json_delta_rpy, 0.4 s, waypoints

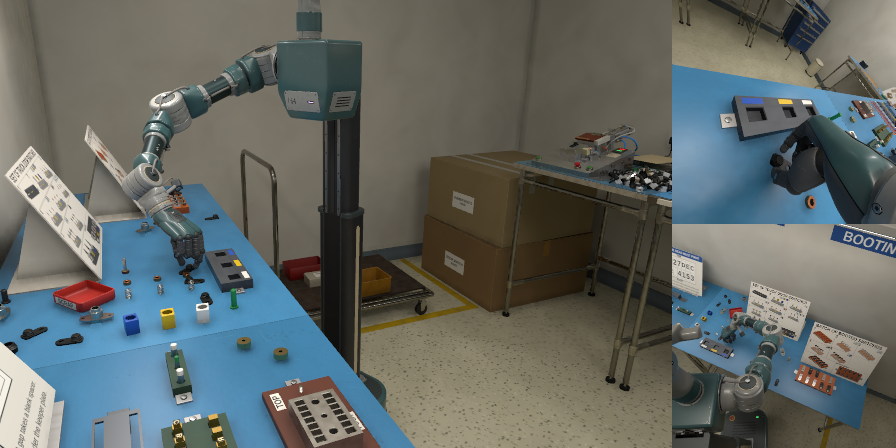R 533 37 920, 0 0 -100, -32 95 0, 13, tips 15 27 124, 15 67 125, 6 44 74, -10 40 66, -21 39 60. Base. Camera 1176 1066 1389, -72 -62 -30, -65 76 1

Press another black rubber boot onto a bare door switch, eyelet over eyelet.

{"arm": {"position": {"x": 0.8, "y": 0.0, "z": -3.2}, "rotation": {"roll": 0.0, "pitch": -0.1, "yaw": 0.0}, "grip": 0.09, "thumb": {"thumb_x": 0.0, "thumb_y": 3.7, "thumb_z": 0.6}, "index": {"index_x": 0.0, "index_y": -4.2, "index_z": 0.6}, "middle": {"middle_x": -0.1, "middle_y": 0.7, "middle_z": 0.0}, "ring": {"ring_x": 0.0, "ring_y": -0.1, "ring_z": 0.7}, "little": {"little_x": 0.3, "little_y": -0.2, "little_z": -0.5}}, "base": {"forward": 0.4, "left": -0.2, "turn_left": 0.0}}
